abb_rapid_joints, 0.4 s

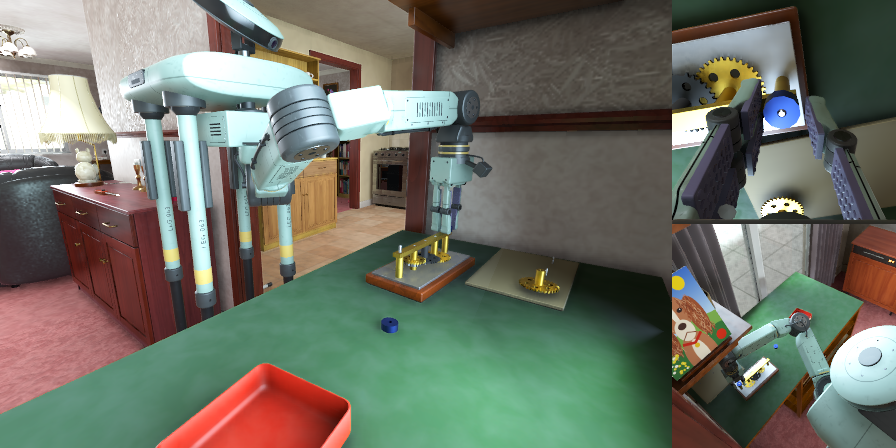R joints 30 110 -78 109 -67 94 92, 615 210 895, 0 0 -100, 18 98 0, 32. Torso joints 551. Base. Camera 931 -485 1083, -67 70 -25, 72 69 -1
MoveAbsJ [30.5,110.5,-78.0,109.2,-66.6,93.9,92.1], vmax, fine, tool0;
g_MoveTo 31.5;
Set_torso [551.5];
Set_base [0.0,0.0,0.0];

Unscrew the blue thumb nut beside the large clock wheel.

MoveAbsJ [30.8,111.7,-78.7,109.1,-65.9,92.8,144.6], vmax, fine, tool0;
